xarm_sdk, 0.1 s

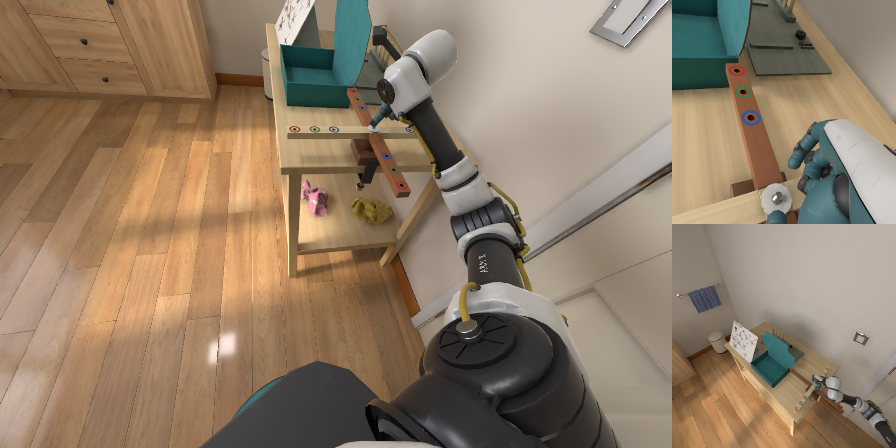R 537 -558 107, 28 19 -94, 41 -91 -6, 26, tips 16 18 107, 16 75 107, 6 44 74, -10 41 65, -21 39 60. Base. Head -40 42. Camera 169 -59 435, 39 -47 -79, -62 -77 15
arm.set_servo_cartesian([537.4, -557.7, 106.6, -176.1, -19.5, 23.0])
arm.set_gripper_position(233)
arm.move_thumb(16.2, 18.0, 106.5)
arm.move_index(16.4, 75.1, 107.2)
arm.move_middle(6.3, 43.6, 73.8)
arm.move_ring(-9.5, 40.9, 65.2)
arm.move_little(-21.3, 38.8, 59.6)
base.move(0.0, 0.0, 0.0)
head.move(-39.9, 42.0)

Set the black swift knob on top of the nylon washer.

arm.set_servo_cartesian([537.5, -557.8, 109.9, -176.0, -19.4, 23.0])
arm.move_thumb(15.8, 17.4, 106.6)
arm.move_index(16.4, 75.5, 107.0)
arm.move_ring(-9.5, 39.9, 65.8)
arm.move_little(-21.1, 38.8, 59.7)
head.move(-39.8, 42.0)
